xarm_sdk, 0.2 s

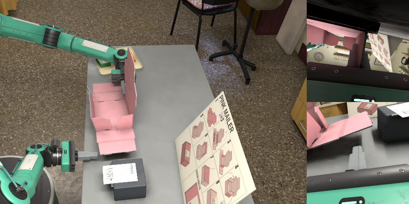R 513 -267 828, 99 0 -14, 0 -100 0, 0. L 677 58 847, -5 -97 -24, 100 -3 -5, 3. Base. Camera 512 -1129 1847, 18 73 -66, 98 -20 5
right.set_servo_cartesian([513.3, -267.3, 828.0, -179.6, -81.9, -0.3])
right.set_gripper_position(0)
left.set_servo_cartesian([677.0, 58.1, 847.3, -167.5, 75.8, 100.2])
left.set_gripper_position(21)
base.move(0.0, 0.0, 0.0)

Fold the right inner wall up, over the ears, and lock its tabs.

right.set_servo_cartesian([548.9, -266.4, 835.1, -177.7, -88.1, -2.0])
left.set_servo_cartesian([677.1, 57.8, 846.9, -168.5, 76.3, 99.2])
left.set_gripper_position(43)
